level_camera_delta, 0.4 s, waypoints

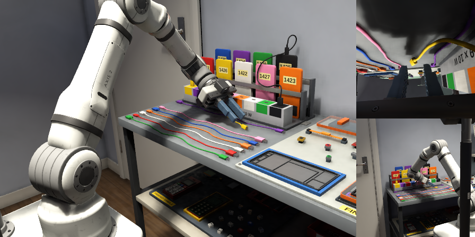R 151 340 941, 52 57 -64, 78 0 63, 25. Base. Camera 1152, -2 34 94, 100 7 0

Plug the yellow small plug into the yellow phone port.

R515517477500505500500 B500500500
